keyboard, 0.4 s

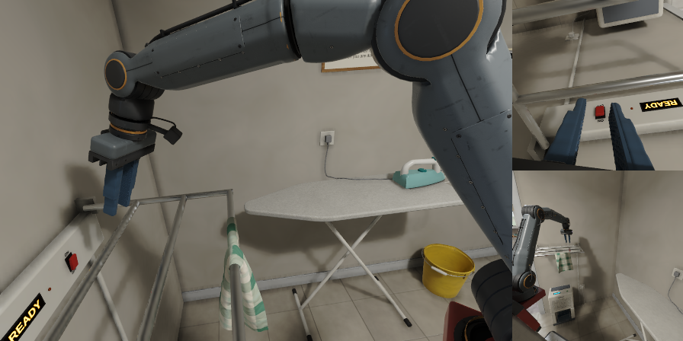R -315 258 464, -39 92 1, -19 -7 -98, 30. Camera 1535, -2 39 92, 100 6 0

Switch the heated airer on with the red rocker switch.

> a34 r1 w12 i3 q13 j4
